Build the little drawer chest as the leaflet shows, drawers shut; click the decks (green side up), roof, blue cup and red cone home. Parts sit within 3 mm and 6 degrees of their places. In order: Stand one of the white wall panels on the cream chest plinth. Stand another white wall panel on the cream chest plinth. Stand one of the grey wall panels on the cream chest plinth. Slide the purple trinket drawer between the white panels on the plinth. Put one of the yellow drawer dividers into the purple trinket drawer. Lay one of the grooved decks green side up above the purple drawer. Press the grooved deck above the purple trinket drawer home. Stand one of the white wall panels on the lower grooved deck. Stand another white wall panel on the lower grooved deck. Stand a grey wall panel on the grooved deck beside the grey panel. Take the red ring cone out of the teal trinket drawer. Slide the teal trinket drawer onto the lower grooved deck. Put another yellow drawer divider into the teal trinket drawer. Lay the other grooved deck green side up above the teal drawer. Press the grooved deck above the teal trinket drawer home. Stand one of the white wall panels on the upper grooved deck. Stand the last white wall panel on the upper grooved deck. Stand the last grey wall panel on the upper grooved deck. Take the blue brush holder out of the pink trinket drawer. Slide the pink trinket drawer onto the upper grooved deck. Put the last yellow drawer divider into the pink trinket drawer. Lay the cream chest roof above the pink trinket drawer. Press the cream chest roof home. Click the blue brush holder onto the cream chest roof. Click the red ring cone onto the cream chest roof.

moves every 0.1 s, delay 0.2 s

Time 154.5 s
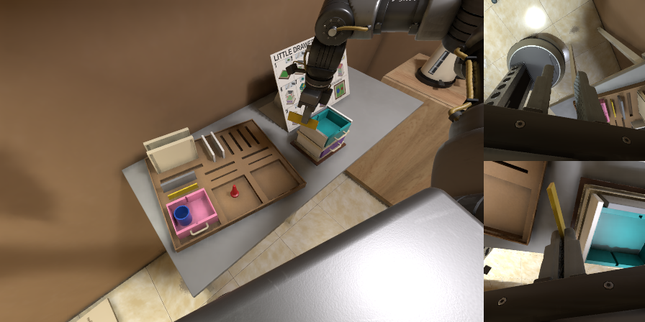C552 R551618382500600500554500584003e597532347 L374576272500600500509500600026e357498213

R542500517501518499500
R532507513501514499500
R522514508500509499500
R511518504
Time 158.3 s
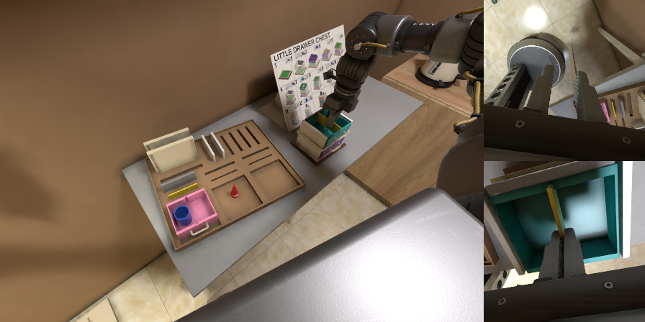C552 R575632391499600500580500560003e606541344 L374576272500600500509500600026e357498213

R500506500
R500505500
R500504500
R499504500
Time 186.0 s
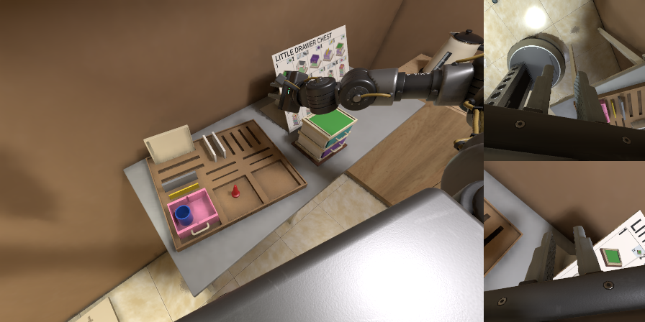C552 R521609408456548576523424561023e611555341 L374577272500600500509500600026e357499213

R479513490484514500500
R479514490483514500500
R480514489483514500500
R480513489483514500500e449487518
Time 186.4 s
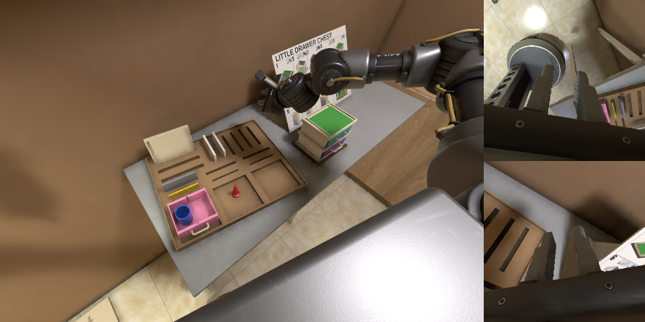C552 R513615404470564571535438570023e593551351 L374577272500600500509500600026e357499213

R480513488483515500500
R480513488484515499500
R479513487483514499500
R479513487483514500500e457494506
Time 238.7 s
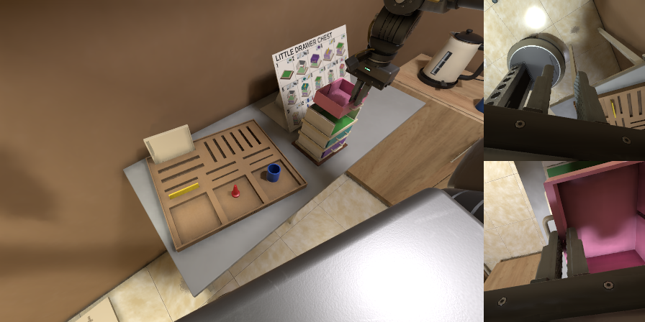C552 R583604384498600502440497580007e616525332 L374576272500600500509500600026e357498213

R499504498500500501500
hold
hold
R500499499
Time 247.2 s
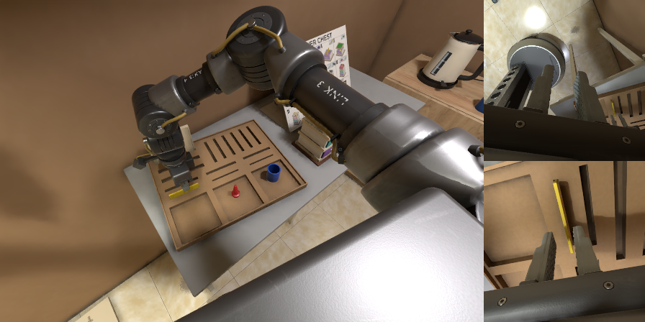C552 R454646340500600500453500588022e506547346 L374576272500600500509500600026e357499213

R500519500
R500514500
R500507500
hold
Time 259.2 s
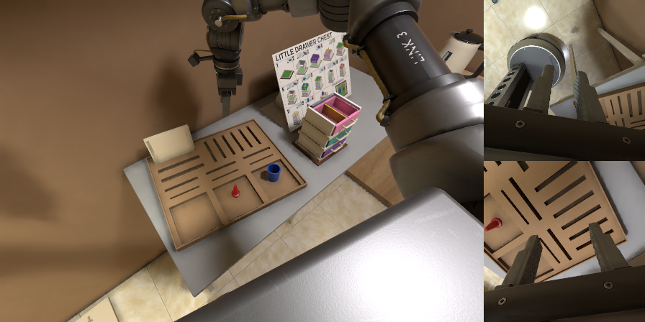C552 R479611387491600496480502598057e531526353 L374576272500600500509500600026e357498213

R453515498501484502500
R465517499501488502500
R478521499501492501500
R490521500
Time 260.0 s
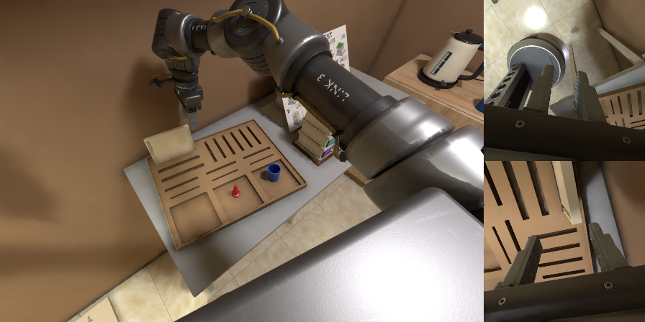C552 R455624386490599494453500588057e507539346 L374576272500600500509500600026e357498213

hold
R501505500
R501512501
R501519501
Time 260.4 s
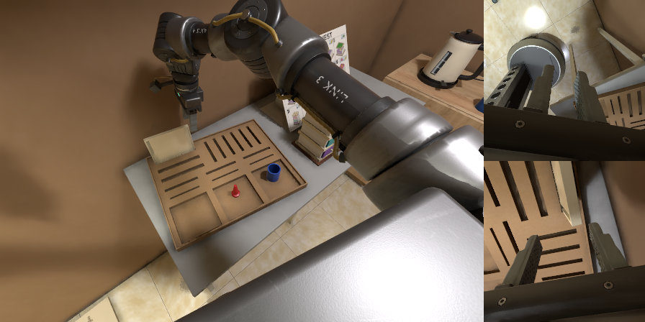C552 R455625387489599494453500588057e507540346 L374576272500600500509500600026e357498213

R500521500
R500520500
R500517500
R500509500
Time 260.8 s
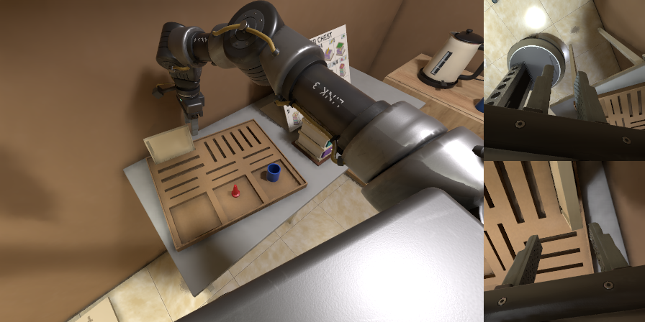C552 R455633387489599494453500588057e506546346 L374576272500600500509500600026e357498213

hold
R500500500
hold
hold
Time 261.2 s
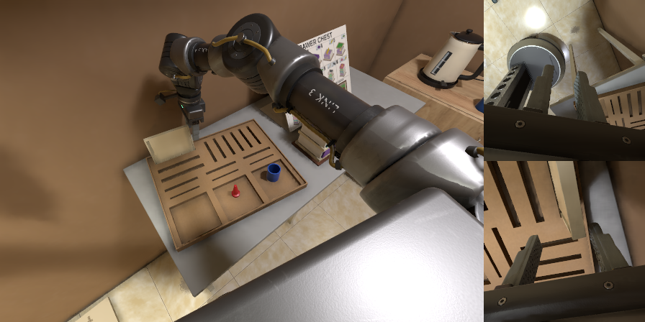C552 R455636387489599494453500588057e505548346 L374576272500600500509500600026e357498213

R500500500500500500490
hold
hold
hold
R501499500500500501491
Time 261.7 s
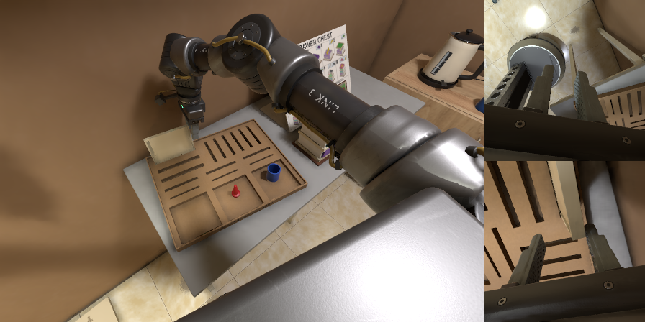C552 R455636387489599494453500588047e505548346 L374576272500600500509500600026e357498213

hold
R500499500500500500500
hold
hold
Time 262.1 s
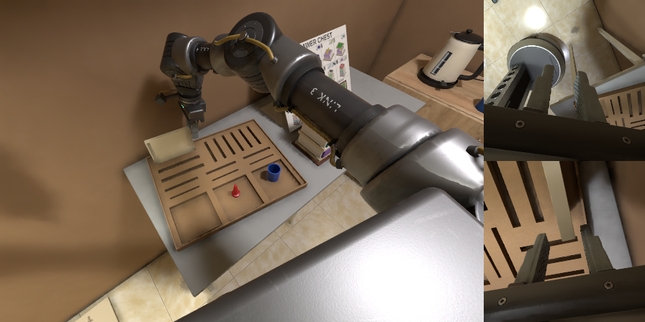C552 R455636387489599494453500588038e506548346 L374576272500600500509500600026e357498213

hold
R501500500500500500491
hold
hold
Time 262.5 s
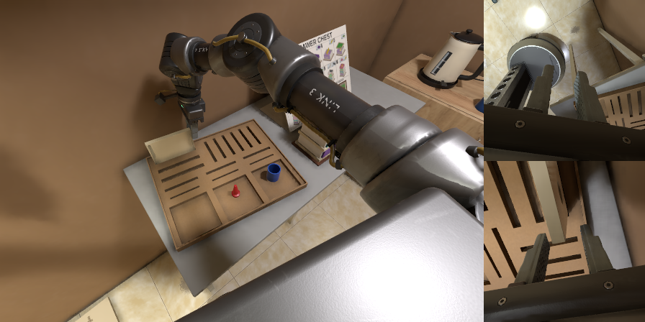C552 R455636387489599494453500588038e506548346 L374576272500600500509500600026e357498213

R500500500
R500500500500500500491
hold
hold
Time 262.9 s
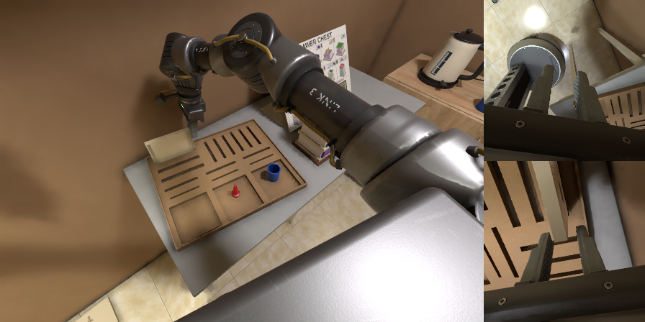C552 R455636387489599494453500588022e506548346 L374576272500600500509500600026e357498213

R500500500500500500487
hold
hold
hold
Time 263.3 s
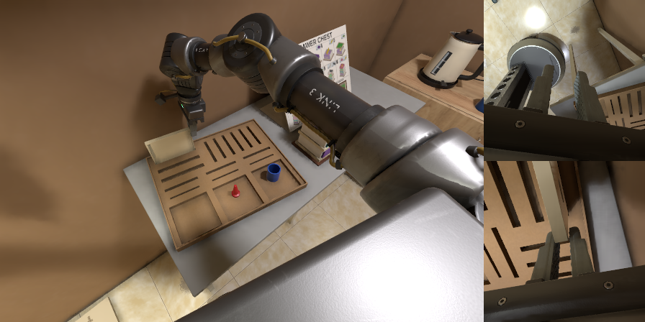C552 R455636387489599494453500588013e505548346 L374576272500600500509500600026e357498213

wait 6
R500496500501500501500
R500490500502500502500
R500482501503500503500
R499476502504500504500
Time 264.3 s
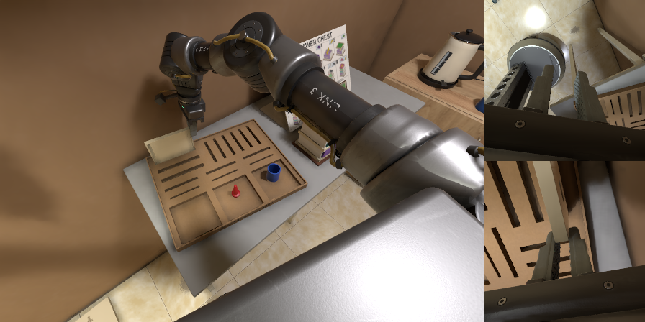C552 R455635387489599495453499588013e506547346 L374576272500600500509500600026e357498213

R498472502505500505500
R499472501505500505500
R499477501504500504500
R500484500502500503500
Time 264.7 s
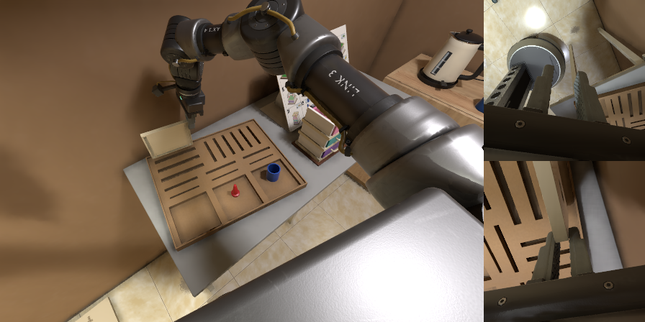C552 R455625387483599502453490588013e515538350 L374576272500600500509500600026e357498213

R500493500
R500497500
hold
hold
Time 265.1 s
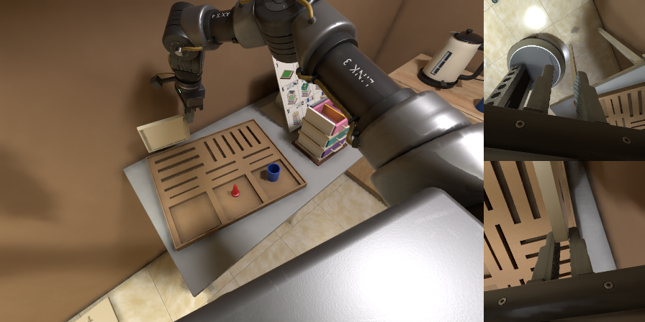C552 R455621388481598504454487588013e518535351 L374576272500600500509500600026e357498213

hold
B500500496
B500500483
R501499500500500501500 B500500464
L502499502 B500500448
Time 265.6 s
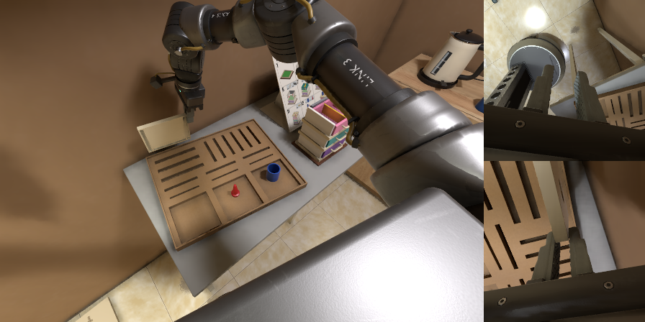C552 R455621388481598504454487588013e519535351 L374576272500600500509500600026e357498214

R504500502500500501500 B500500438
L503499503 B500500434
B500500438
B500500446
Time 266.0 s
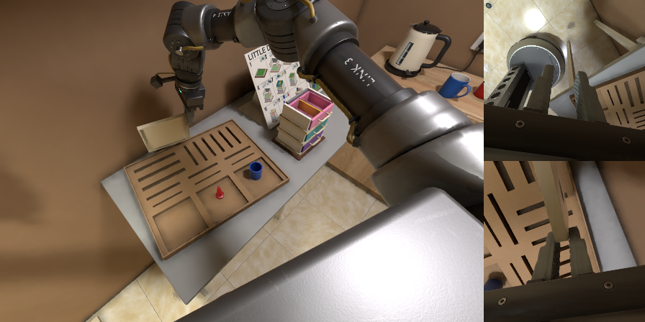C552 R455621387481598504454487588013e522535350 L374576272500600500509500600026e357498216

B500500461
R498499499 B500500480
R498499499 L499500498
R497499498 L499500497
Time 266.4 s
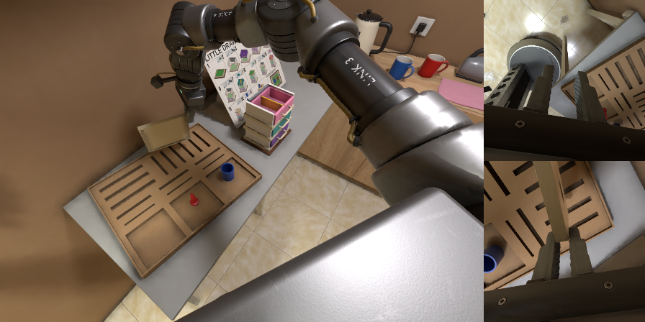C552 R455621387480598504454487588013e519535351 L374576272500600500509500600026e357498213

R498499499
hold
hold
hold
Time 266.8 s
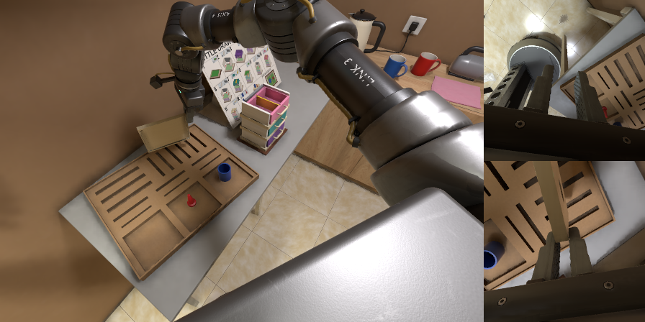C552 R455621388481598504454487588013e519535351 L374576272500600500509500600026e358498213

hold
hold
R500493500
R503487501501500501500
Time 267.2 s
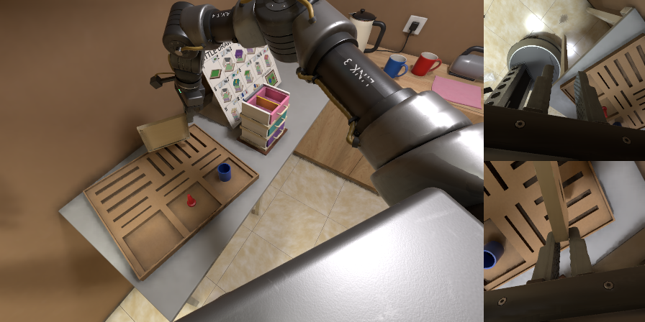C552 R454621388481598504454487588013e518535351 L374576272500600500509500600026e357498213

R510481504504499503500
R519480507506498506500
R528480511510496510500
R535483515512496512500
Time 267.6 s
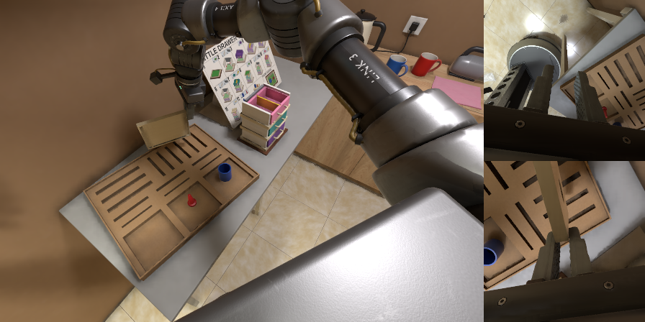C552 R456617388480598507454485587013e522532352 L374576272500600500509500600026e358498213

R538484516514495513500
R539483516514495513500e573496504
R538483515515495513500
R538484515515496513500
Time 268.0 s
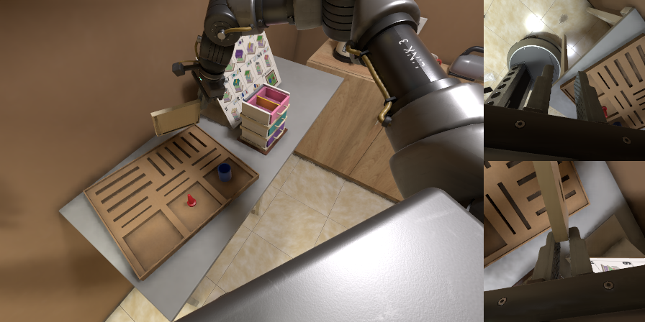C552 R470609394463590522453461579013e554528357 L374576272500600500509500600026e357498213

R540485515515495513500
R540487515514495513500
R541490516515495513500
R540492516515495514500e562523480
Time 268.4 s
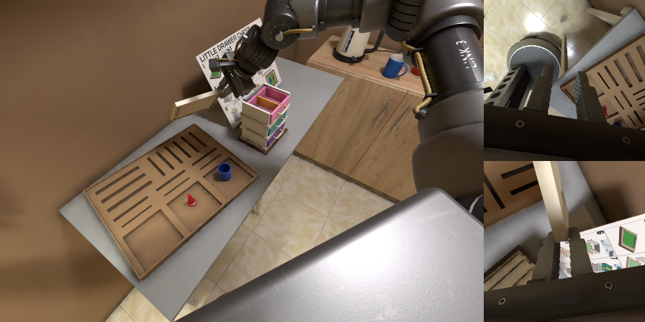C552 R483603400449578535456441568013e575530355 L374576272500600500509500600026e357498213

R540493515515495514500
R540495514515495514500
R540497514515496513500
R541499515515496513500
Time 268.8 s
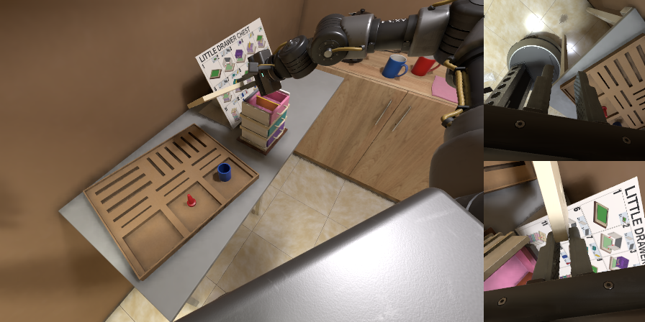C552 R501600406432557546465420548013e604542345 L374576272500600500509500600026e357498213

R542501515515496513500
R542504515515495514500
R542504514516495514500
R541504514516496513500e508520492
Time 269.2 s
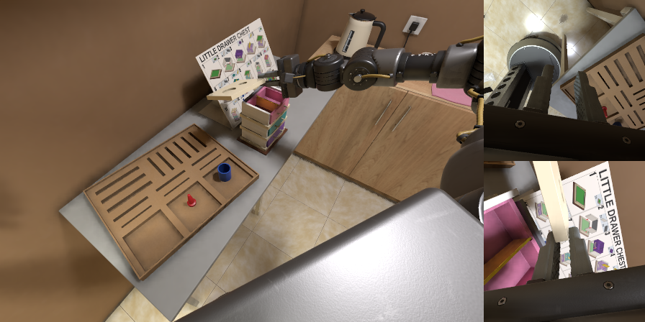C552 R515600411422537551476408532013e614550338 L374576272500600500509500600026e357498213

R539503513515496512500
R535504511513496511500
R526511507509497509500
R517517505506499506500
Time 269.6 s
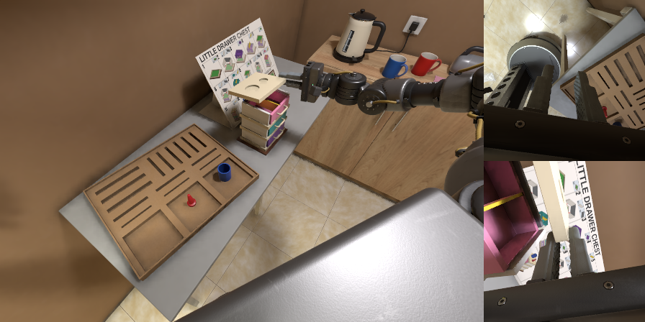C552 R532601417415513551491401510013e618559335 L374576272500600500509500600026e357498213

R507518502503500504500
R502516500
R500509500
R499503500500500500500
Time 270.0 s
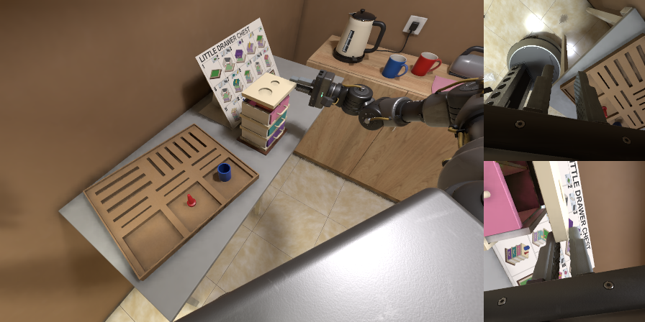C552 R540607419413500549500400501013e615568336 L374576272500600500509500600026e357498213

hold
hold
hold
R498501499
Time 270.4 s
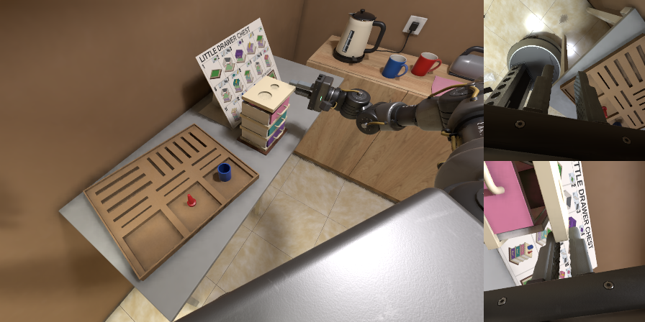C552 R539610419413500549500400500013e614570336 L374576272500600500509500600026e357498213

R496503499
R495505499
R496504500501500500500
R497502500
hold
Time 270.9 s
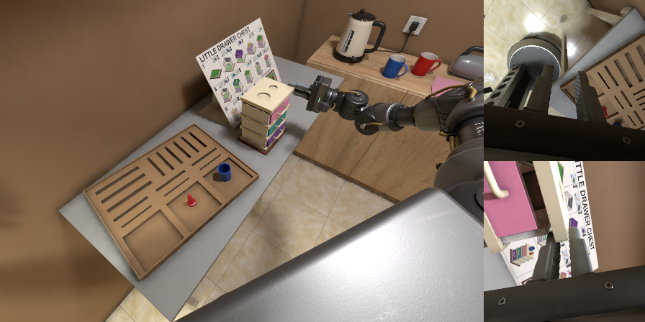C552 R538611419413500549500400500013e613571337 L374576272500600500509500600026e357498213

hold
hold
R500500500
R500501500499500501500
hold
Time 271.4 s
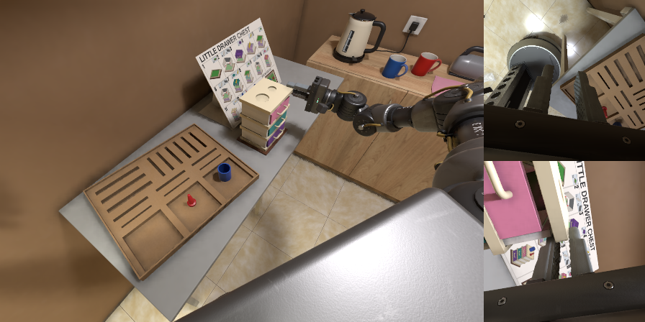C552 R538612419413500549500400499013e612572337 L374576272500600500509500600026e357498213

R500501500500500501500
R500501500
R500502499
R500502500
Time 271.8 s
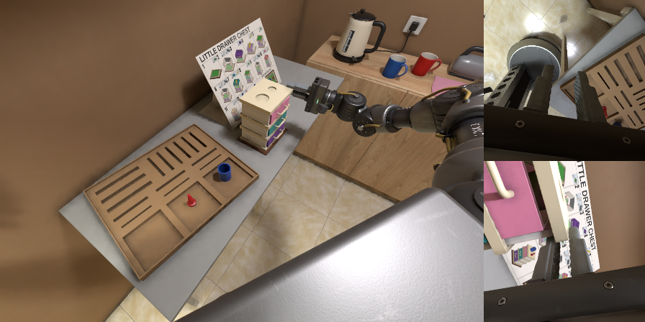C552 R538612419413500549500400500013e612572337 L374576272500600500509500600026e357498213

R500502500
R500502500
hold
hold
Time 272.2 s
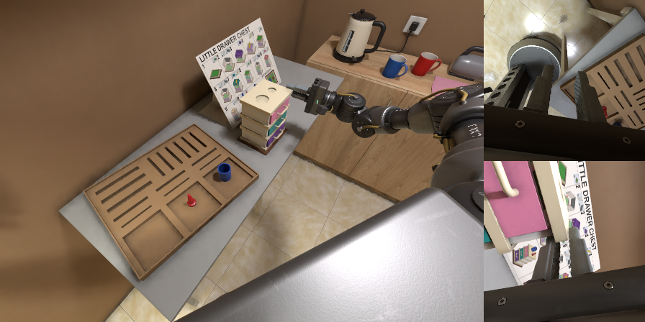C552 R538613419413499548501400500013e611573337 L374576272500600500509500600026e357498213

R500500499500500500510
R500500500500500500508
hold
R500500500
hold
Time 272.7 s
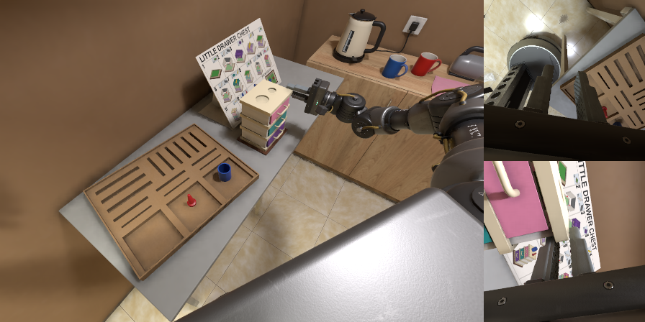C552 R538613419413499549501400500021e611573337 L374576272500600500509500600026e357498213

hold
R505499501500500499500
R509497502
R509487502
R503478500500500499479
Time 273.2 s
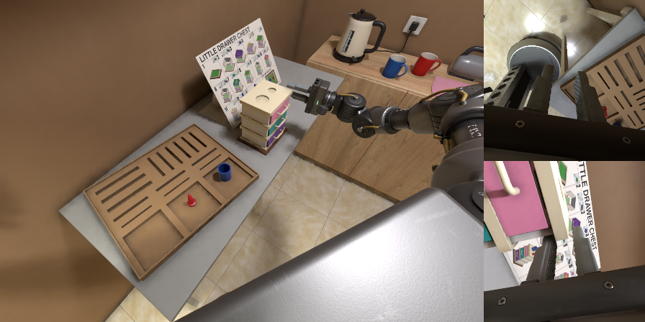C552 R539613419413500549500400500021e611573337 L374576272500600500509500600026e357498213

R495477498498500497500
R489485495496500493500
R482493492494500489500e508469499
R477499490492500486500e507469499
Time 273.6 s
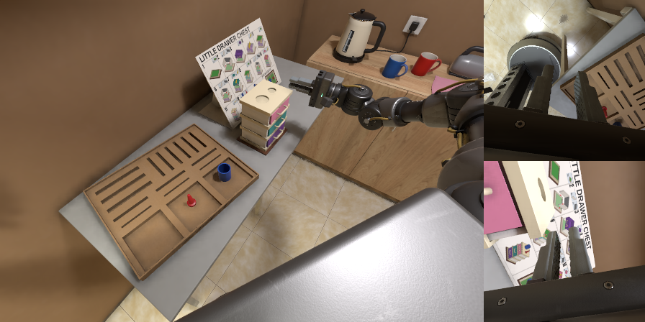C552 R539606419413503549498400502005e615568336 L374576272500600500509500600026e357498213

R474501488491500483500e504471500
R473503487490499482500e501474502
R474502486490499482500e496477505
R475502487490500483500e492481507
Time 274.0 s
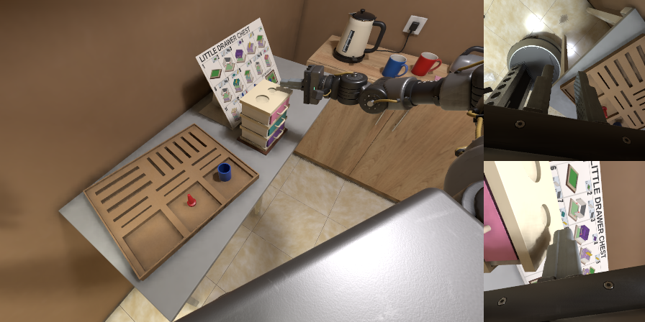C552 R530606415415525547478403512000e618557335 L374576272500600500509500600026e357498213

R479502488492500484500e489485509
R483502491493500487500e487486510
R490506494496500492500
R495510497498500496500
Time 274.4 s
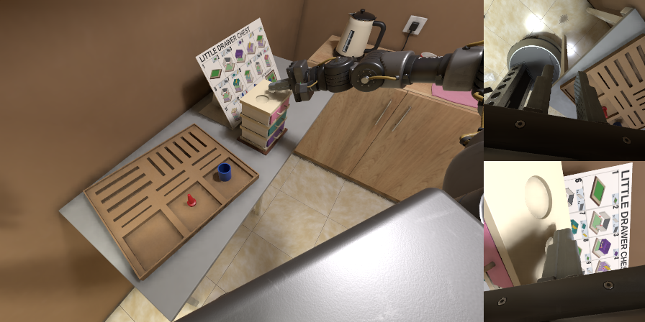C552 R520607410424550542456413524000e614548339 L374576272500600500509500600026e357498213

R499513499
R500510500
R500509500
R500512500
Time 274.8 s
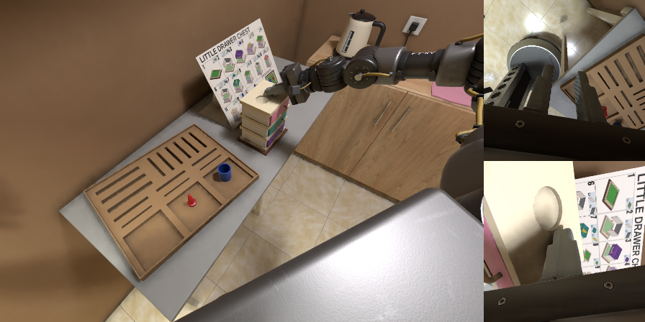C552 R519610410426553542454415525000e612548340 L374576272500600500509500600026e357499213

R500515500
R500517500
hold
R500517500
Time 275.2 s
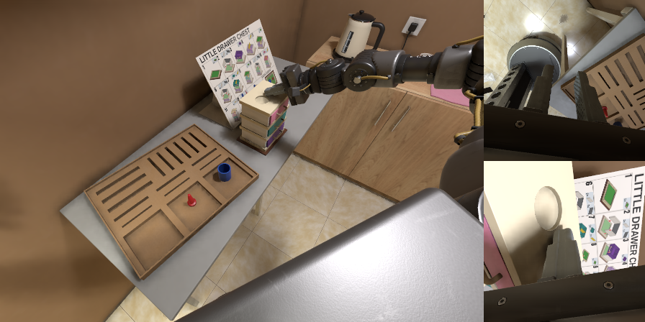C552 R519610410425551543455414524000e612550341 L374576272500600500509500600026e357499214

hold
hold
R500511500
R500505500
R500496501498499498500
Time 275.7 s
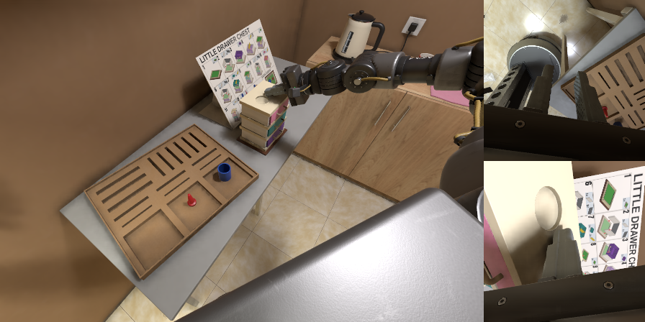C552 R519610411425550543456414524000e612550341 L374576272500600500509500600026e357499214

R502487501499499500523
R507485504502500505500
R514491506505500509500
R520498509507500513500
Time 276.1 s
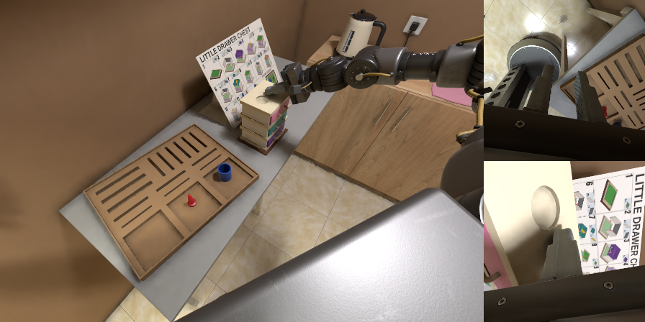C552 R519608409425552541454415525000e613548339 L374576272500600500509500600026e357498212

R524499513509500516500
R527500514509500517500
R528499514510500518500
R527498512510500517500
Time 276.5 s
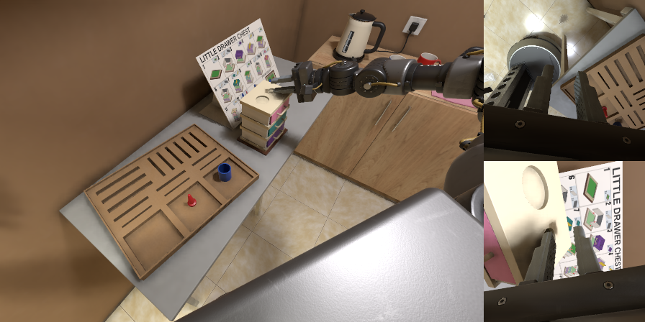C552 R527606414417533546471406516023e618556335 L374576272500600500509500600026e357498213

R525499510509500516500
R521503509508500514500e489527505
R515509507506500511500
R507518503
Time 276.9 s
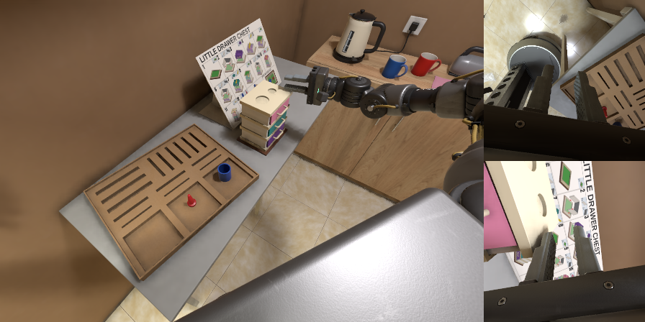C552 R536606418413512548490401505023e618563334 L374576272500600500509500600026e357498213

R501522500
R495517498
R491507497
R492500498
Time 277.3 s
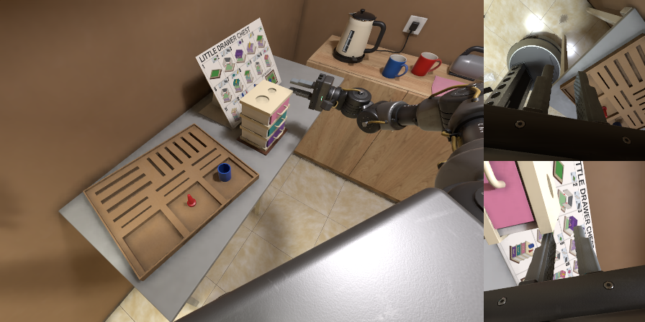C552 R540612419412501548499400500023e613573336 L374576272500600500509500600026e357498213

R496498499
R499497500
R501497500
hold
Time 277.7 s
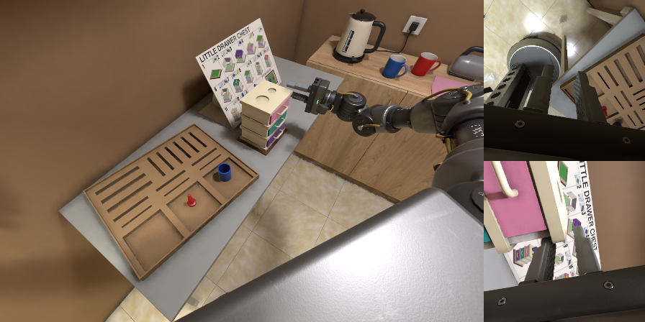C552 R538613419412501548499400500023e613572337 L374576272500600500509500600026e357498213

hold
hold
R500498500
R500497500
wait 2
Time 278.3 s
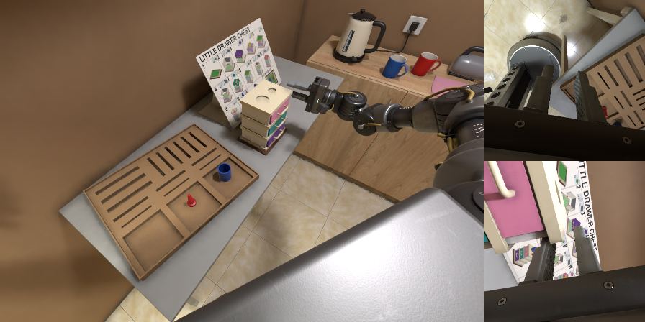C552 R538612419412501548499400500024e613572336 L374576272500600500509500600026e357498213

hold
R500500500
R501502500
R505503501
R509502502
R509500502
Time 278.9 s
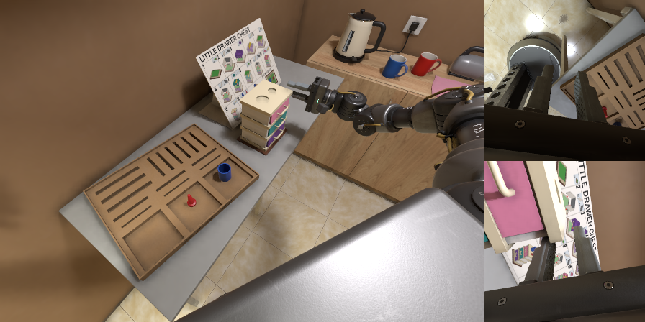C552 R538612419412500548499400500023e613573337 L374576272500600500509500600026e357498213

R506494501
R503485500
R501474500
R499462499
